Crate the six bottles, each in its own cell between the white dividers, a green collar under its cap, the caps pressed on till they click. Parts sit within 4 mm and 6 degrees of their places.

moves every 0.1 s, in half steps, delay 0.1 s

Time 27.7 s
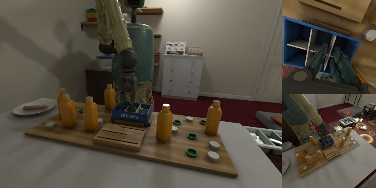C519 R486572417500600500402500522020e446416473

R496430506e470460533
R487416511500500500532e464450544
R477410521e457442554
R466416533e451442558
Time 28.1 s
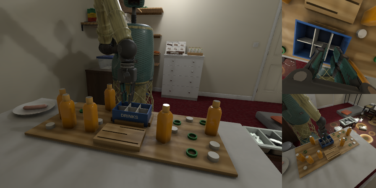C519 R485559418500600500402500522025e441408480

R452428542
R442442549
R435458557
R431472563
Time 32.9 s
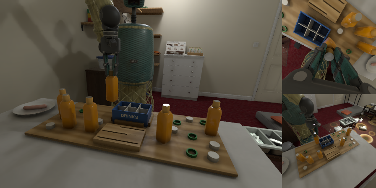C519 R469528420499600501400499496024e414394497

R592502450500478498500e548534448
R584510454498478498500e546538450
R562516467498484500500e534532461
R537518482498490500500e523522475
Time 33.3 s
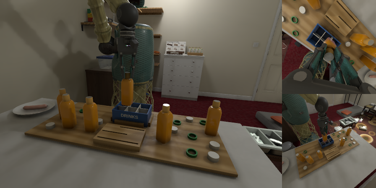C519 R488529410500600501402500480024e425401486

R514510493
hold
hold
hold
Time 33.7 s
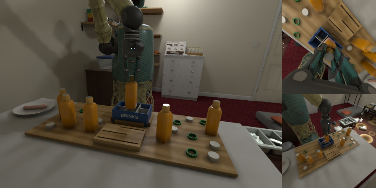C519 R491532408500600500403500477024e428404483

hold
R500504500
R500510500500500498500
R500518500
R500520500
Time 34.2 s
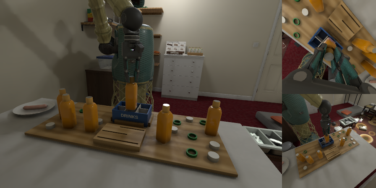C519 R491533408501600500403501477024e428405482

R500522500
R502522502
R502526502
R500530500
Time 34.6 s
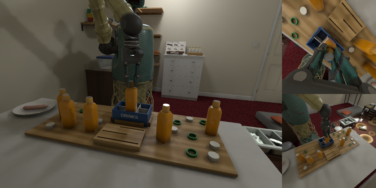C519 R491539408501600500403501477024e430407480

R500532500
R500534500
R500532502
R500528502
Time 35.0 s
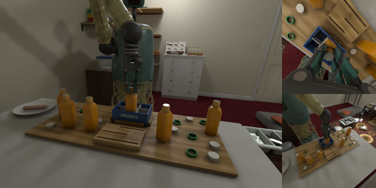C519 R491546408501600500403501477024e431410477

R502518500
R500510500500500500512
R500502500
hold
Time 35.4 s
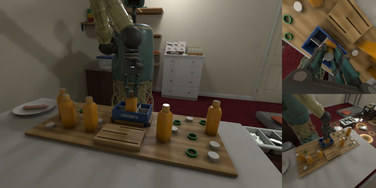C519 R491550408500600500403501477031e433412476

hold
hold
hold
R500480500
R500460500500502500500e485484515
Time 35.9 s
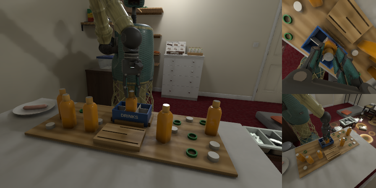C519 R491550408501600500403501477036e433412476

R494454498500508500500
R482462493500514500516
R455470478500520500500
R428480465500524502500
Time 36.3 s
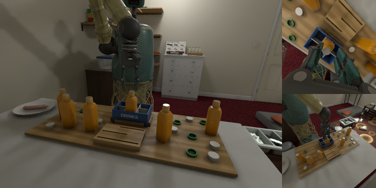C519 R489541407501600500401501485051e430408479

R412488458500526500500
R408496456500524500500e452508494
R408500456500522502500e452512492
R410506458500522502500
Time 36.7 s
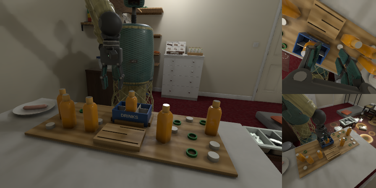C519 R470539398501600500400501503052e422408480

R416510458500522502500
R424512462500522500500
R445512473500516500500
R469510487500510502500
